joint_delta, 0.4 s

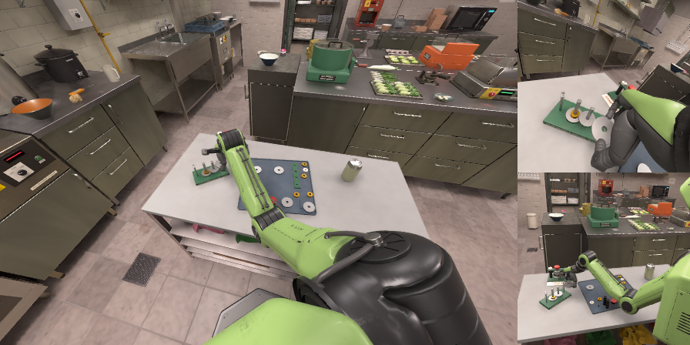R joints 35 -1 88 -86 14, 652 -141 100, 2 15 -99, 98 -18 -1, 26, tips 17 19 107, 16 75 107, 6 45 63, -10 42 56. Torso joints 578. Head -28 49. Camera 119 -37 633, 58 -31 -75, -48 -88 0

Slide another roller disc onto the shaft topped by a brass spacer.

R595447310595440485t500513496i502489496m500500500r500500500
